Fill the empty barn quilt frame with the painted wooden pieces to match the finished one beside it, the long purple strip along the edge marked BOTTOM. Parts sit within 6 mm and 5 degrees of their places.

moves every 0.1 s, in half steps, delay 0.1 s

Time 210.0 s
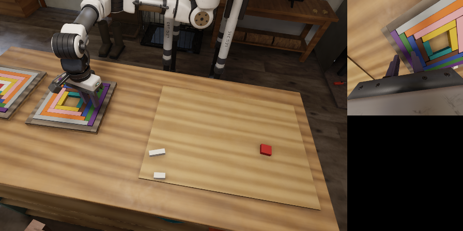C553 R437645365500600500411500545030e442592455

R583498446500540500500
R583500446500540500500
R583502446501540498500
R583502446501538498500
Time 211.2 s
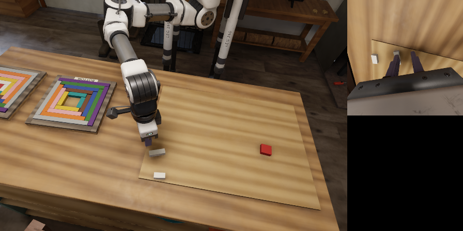C553 R488649332500600500473500596030e458590417

R528528483
R510516492
R502506499
hold
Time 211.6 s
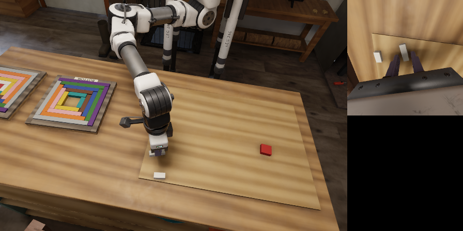C553 R493653329500600500480500598030e459591414

hold
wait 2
R501506498
R501512496
R501518496
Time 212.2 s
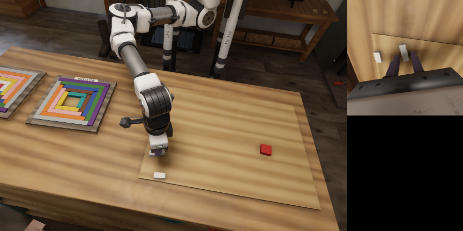C553 R493654329500600500479500598030e459592413

R499518498
R501514498
R500508500
R500504500
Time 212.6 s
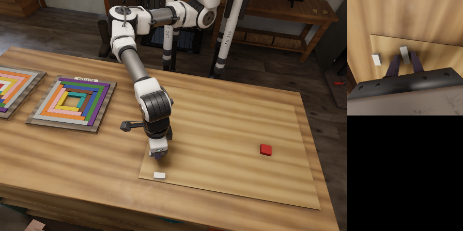C553 R493657328500600500479500598030e460593413

hold
R500500500500500500478
Re498510501
hold
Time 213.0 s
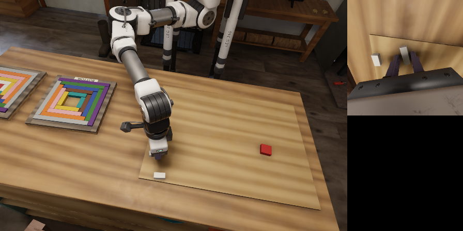C553 R493657328500600500479500598030e459594413

hold
hold
hold
hold
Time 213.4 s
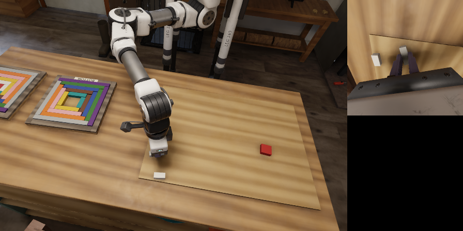C553 R493657328500600500479500598016e459595413

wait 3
R500484500
R496468501
R476456512500504500500
R453452527499506502500
R429460540499508502500
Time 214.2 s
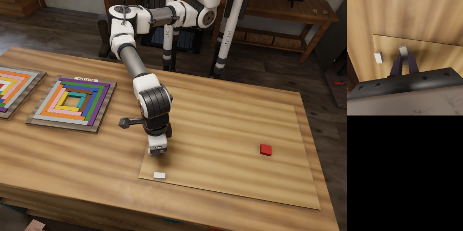C553 R490651330500600500481500598016e457590417

R412472548499508502500
R403484552499510502500
R402490554501510504500
R404494554501510504500
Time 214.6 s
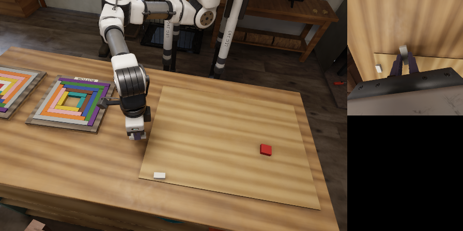C553 R471645340498600499487501599016e450587431

R404496554501510504500
R402498554499512504500
R403498552499512504500
R403498552501510504500
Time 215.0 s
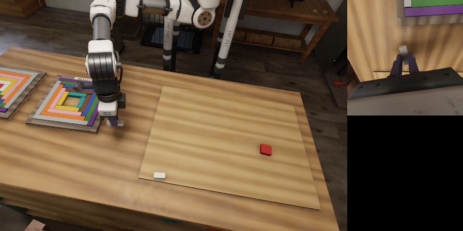C553 R451645351495600499495501600016e446587444

R403500552501510504500
R402502554501510502500
R404502554499510502500
R404506554499510504500
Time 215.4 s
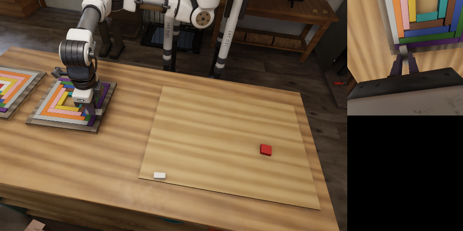C553 R431644362493600500502500600016e443587454

R405510552501510504500
R412514546501510504500
R427518540501508502500
R451522528499506502500
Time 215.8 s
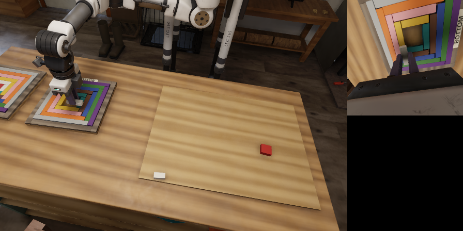C553 R412647373491600501509500600016e442588460

R473522515
R488516507
hold
hold
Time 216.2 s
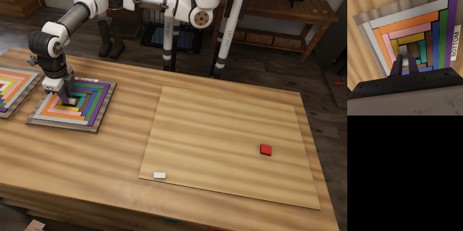C553 R406650376490600501511500599016e442590461

hold
R502500494
R500504492502500501500
R500506492
R501508496
